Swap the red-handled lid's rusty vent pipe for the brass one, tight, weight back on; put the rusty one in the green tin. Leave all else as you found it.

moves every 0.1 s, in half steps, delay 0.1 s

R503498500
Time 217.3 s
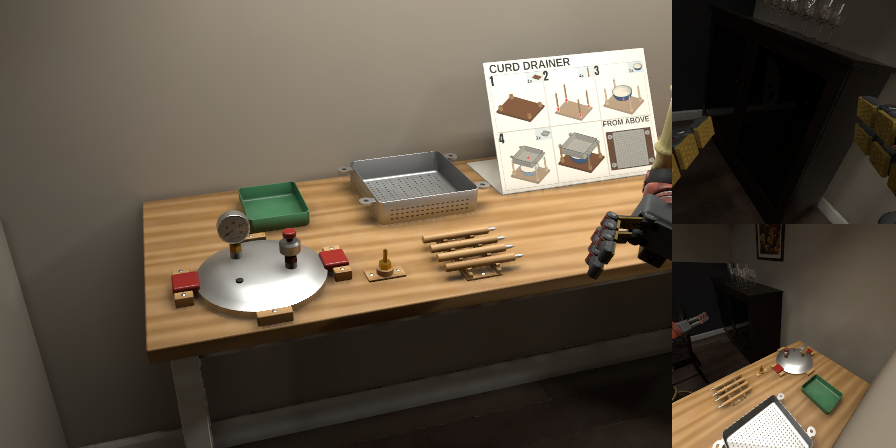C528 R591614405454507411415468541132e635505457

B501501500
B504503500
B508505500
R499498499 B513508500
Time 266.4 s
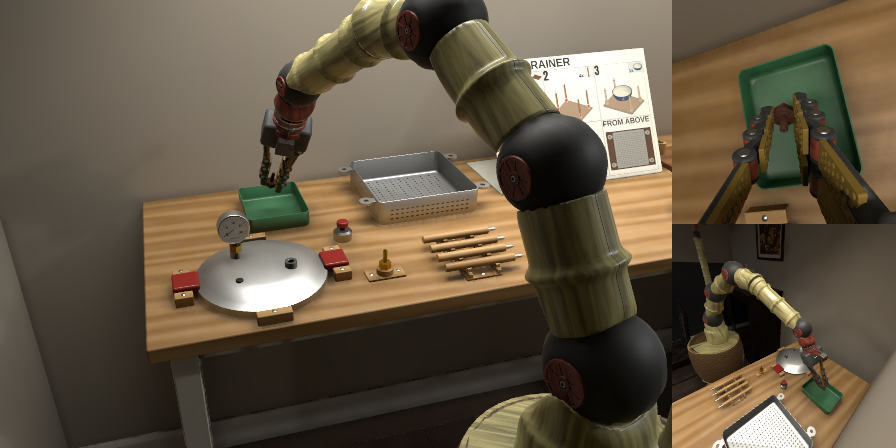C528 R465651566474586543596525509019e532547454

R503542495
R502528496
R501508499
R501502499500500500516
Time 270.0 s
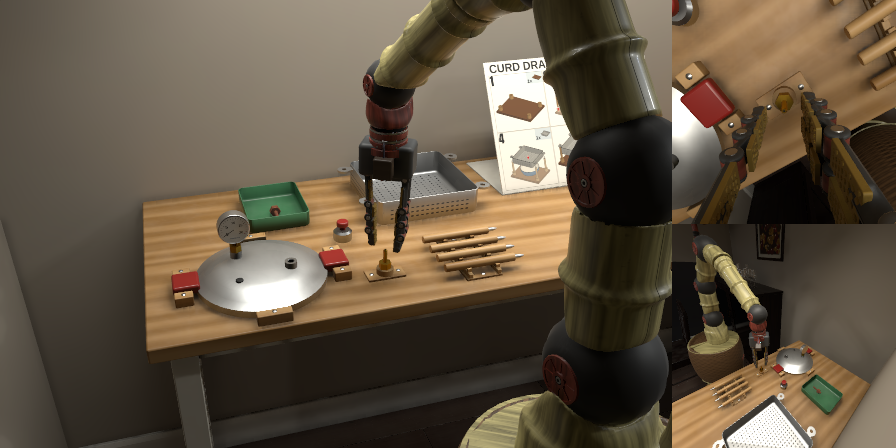C528 R520648505499600500596500471035e555522423

R502512496500524500500
R500518497500530500500
R501518499501532499500
R501518499501534499500
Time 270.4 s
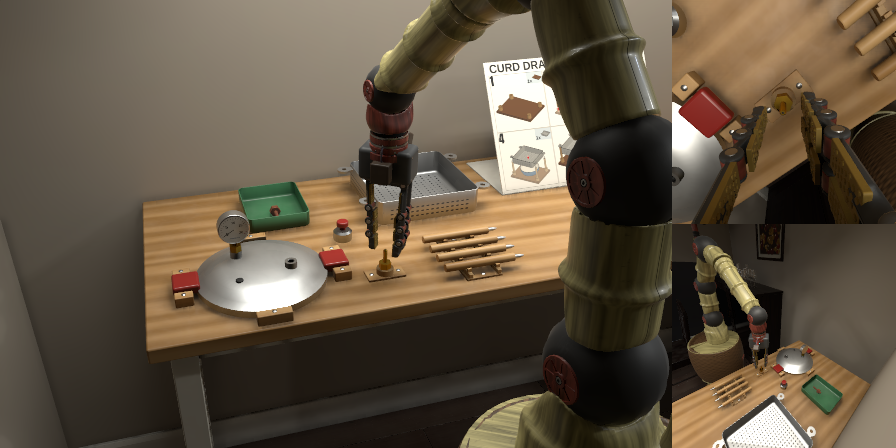C528 R520651504500600500589500455035e554523425

R500516497500536500500
R500516497500534500500
R500518497501532501494
R500520497501522501500
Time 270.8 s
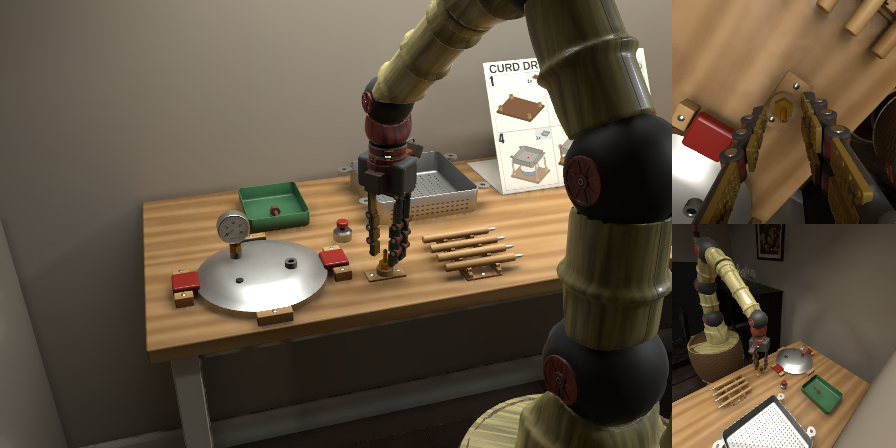C528 R520656504500600500575500434035e554525427

R502518496500510500500
R502510496
hold
R501496499
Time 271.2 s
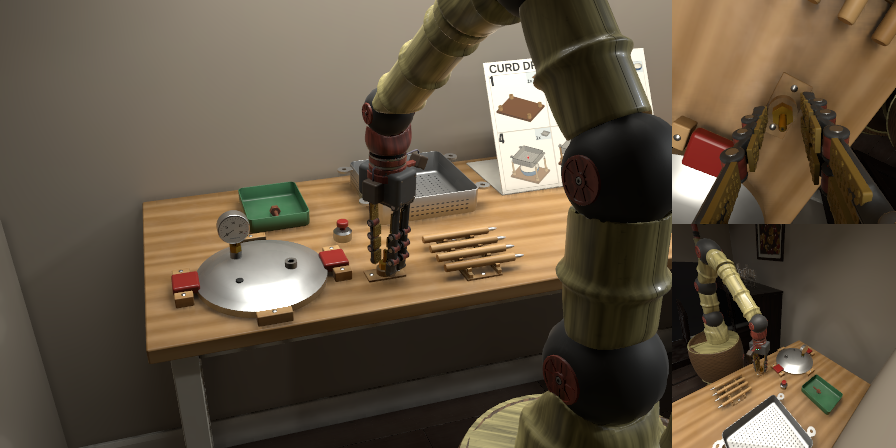C528 R520660504500600500570500429029e553525428

R501496499500500500481
hold
hold
hold
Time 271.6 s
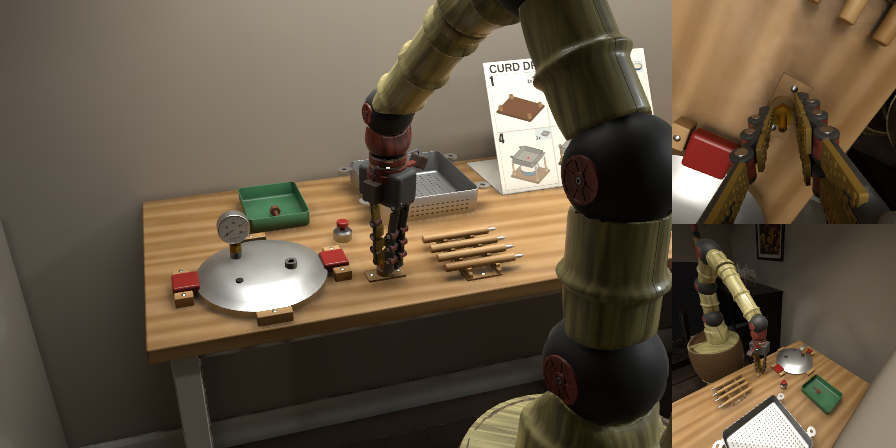C528 R520660504500600500570500429020e553525428

hold
hold
hold
hold
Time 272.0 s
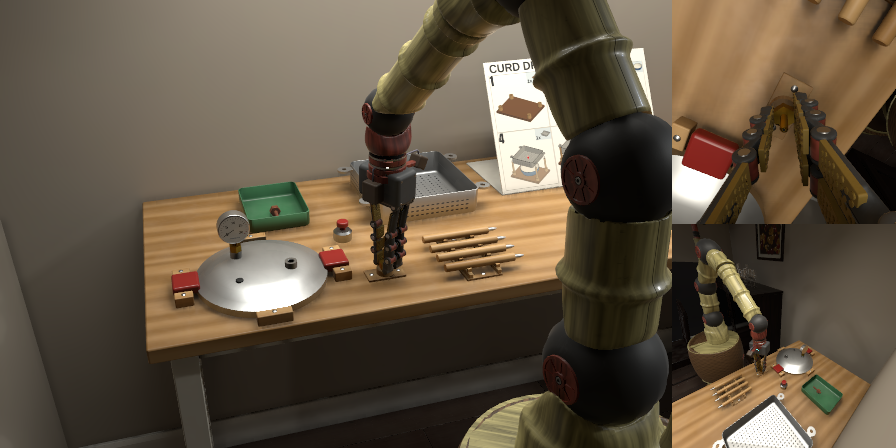C528 R520660504500600500570500429019e553525428

hold
hold
R500470497
R497440497500498500500
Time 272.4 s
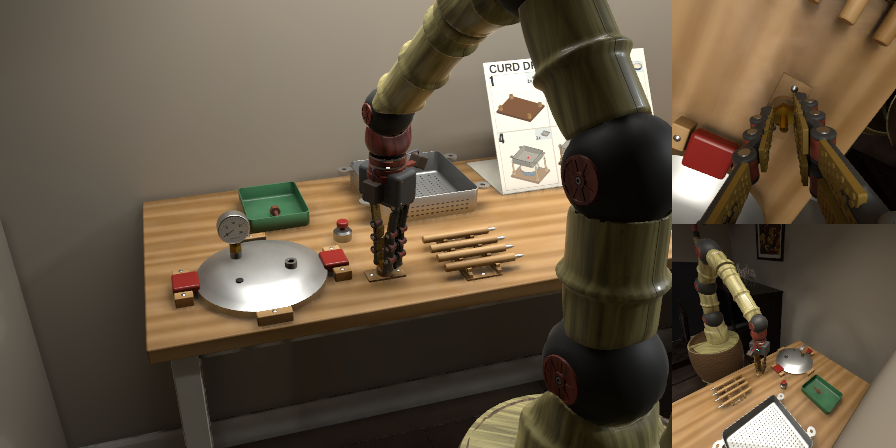C528 R520659504500600499570499429019e553525427

R486420496503488500500
R473420494500478500500
R461434492500468500500
R455456492500462500500
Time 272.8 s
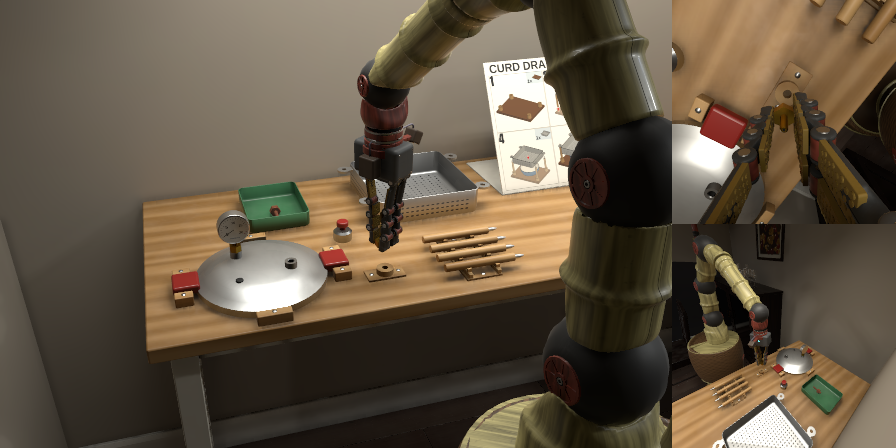C528 R516644504500600500578500437019e554521421

R454474493500460500500
R454486493499460501500
R454494490499460501500
R454496490501462501500
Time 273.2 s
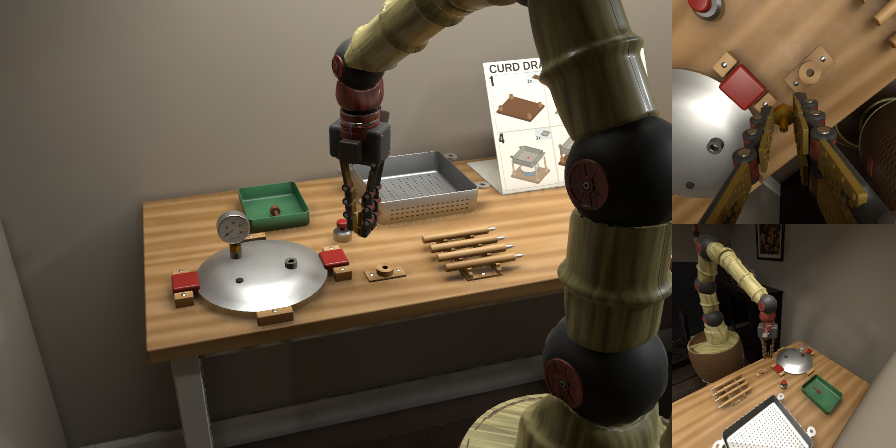C528 R506639503500600500593500462019e551522421

R454496490501462501500
R454494493501460501500
R454496493500460500500
R454498490499460501500
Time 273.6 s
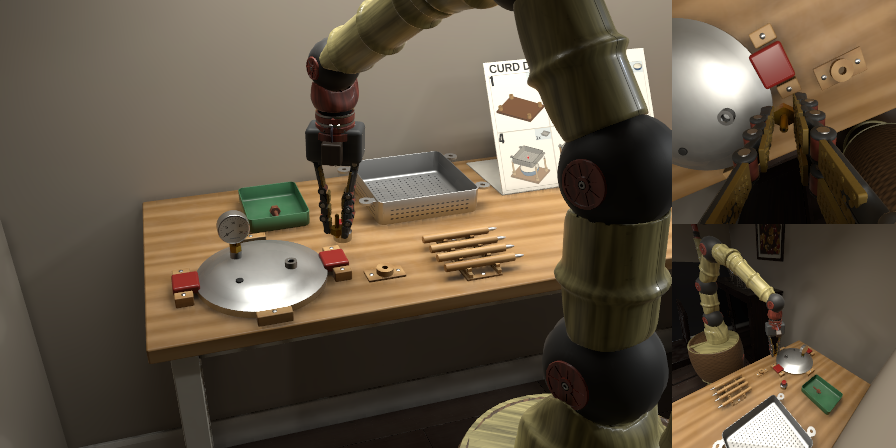C528 R496639501500600501600500491019e547523422

R454496490500460503500
R452496492501462501500
R454498493501462501500
R455500492500462500500
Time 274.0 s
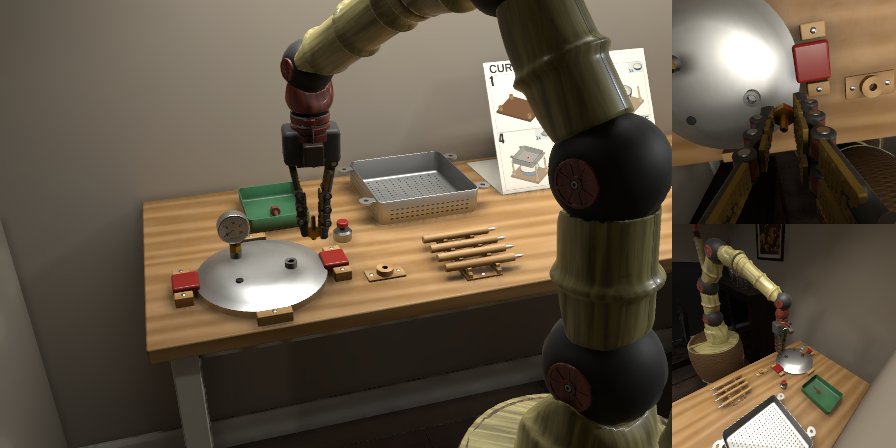C528 R485639500500600500598500520019e542525424

R461506492500466500500
R469508493501472501500
R485504495500484503500
hold
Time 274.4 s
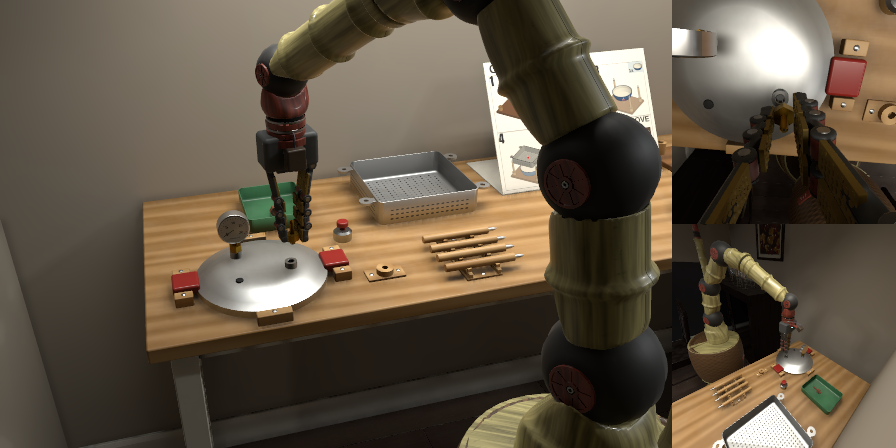C528 R477641499500600500591500542019e539526425

R501496499
hold
R500500497
R500516497
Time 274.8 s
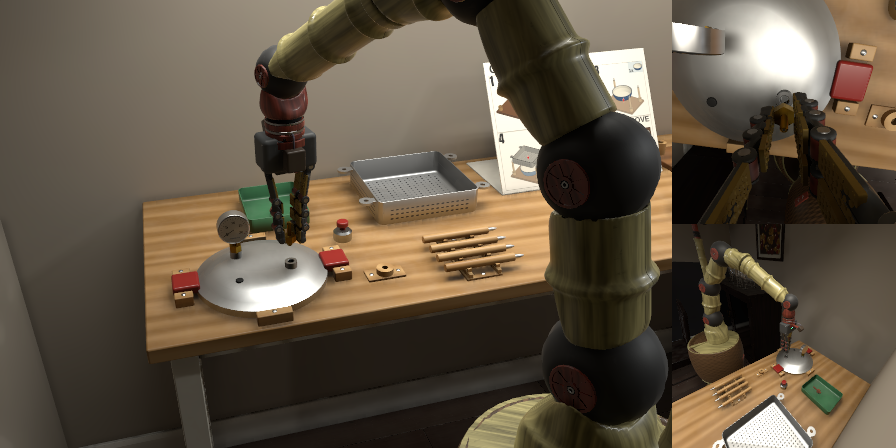C528 R477641499499600500591501542019e539526426

R501534499
R501536499
R501526499
R503516497
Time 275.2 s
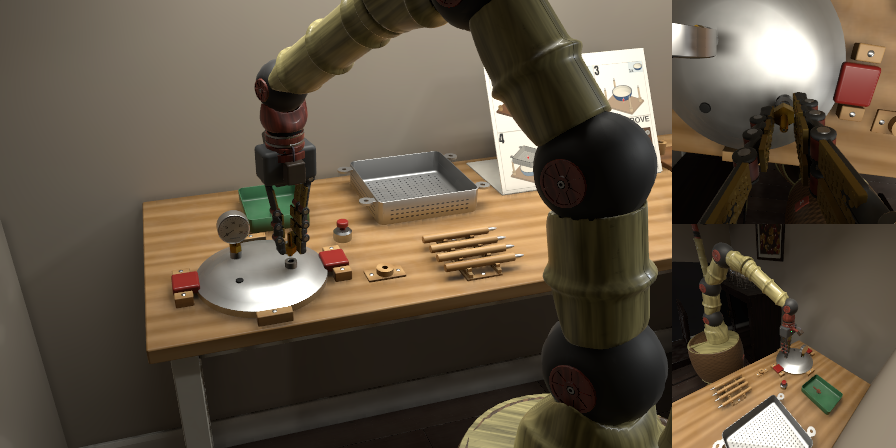C528 R477648499499600500591501542019e537528428

R503512497
hold
hold
R501500499500516500500
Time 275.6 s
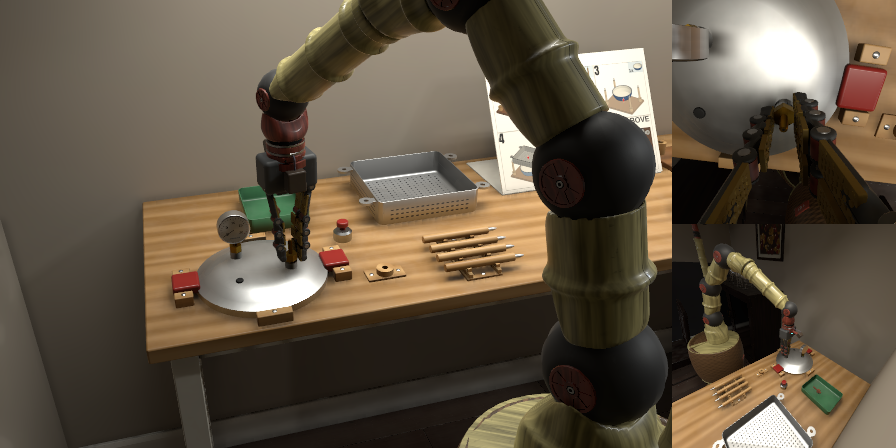C528 R477650499499600500591501542019e537529428

R501500499500536500500
R501500499500558500500
R501500499500576500500
R501500499500592500500
